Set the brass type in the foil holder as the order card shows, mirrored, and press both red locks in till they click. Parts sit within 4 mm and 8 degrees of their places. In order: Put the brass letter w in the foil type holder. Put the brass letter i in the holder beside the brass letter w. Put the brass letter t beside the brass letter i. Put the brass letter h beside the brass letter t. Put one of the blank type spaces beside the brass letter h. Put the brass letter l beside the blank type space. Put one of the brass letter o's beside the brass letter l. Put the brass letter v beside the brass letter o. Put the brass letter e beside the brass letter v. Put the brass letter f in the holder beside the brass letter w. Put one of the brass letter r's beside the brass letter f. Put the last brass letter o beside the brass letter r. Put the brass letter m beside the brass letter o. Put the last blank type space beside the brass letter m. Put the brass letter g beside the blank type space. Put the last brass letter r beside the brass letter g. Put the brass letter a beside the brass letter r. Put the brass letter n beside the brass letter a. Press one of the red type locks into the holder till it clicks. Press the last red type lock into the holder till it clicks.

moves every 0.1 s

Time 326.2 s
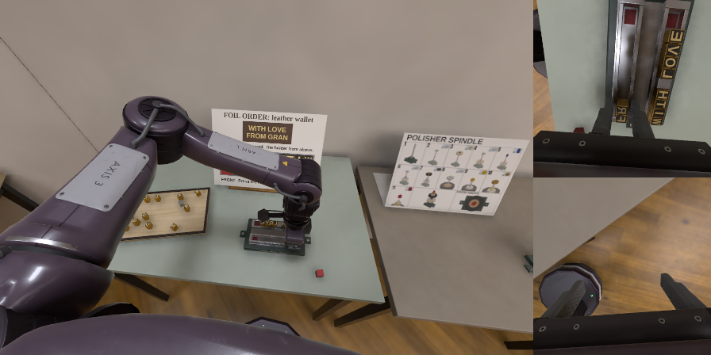C549 R664644241500600500582500443110e580622229 L518651318500600500511500599024e452550323 E511549

L499483500e499488500
L494480500500503500500
L485484502500508500500
L472490505500516500500
L459494508500524500500
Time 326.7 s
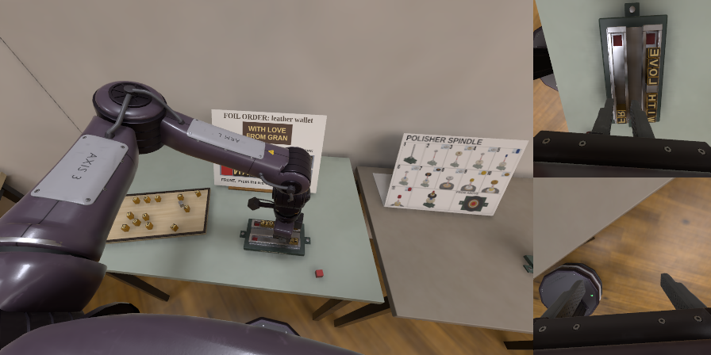C549 R664645241500600500582500443110e580622229 L510644320499600500529500596024e445544323 E511549

L448496510500530500500
L441498510500534500500e451484491
L438499511500537500500e449483486
L438499511500538500500e450488482
L438499511500537500500e449494478
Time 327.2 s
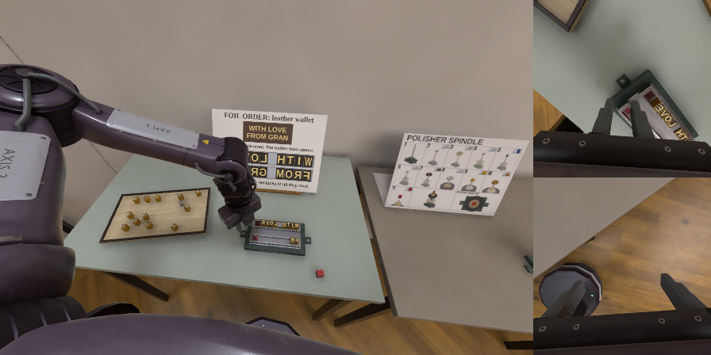C549 R664644241500600500582500443110e580622229 L478643326500600500582500557024e418536317 E511549

L438500511500537500500e447507474
L438500511500538500500e446518469
L437500511500538500500e451519465
L437500512500538501500e461512466
L438500512501538501500e465512464
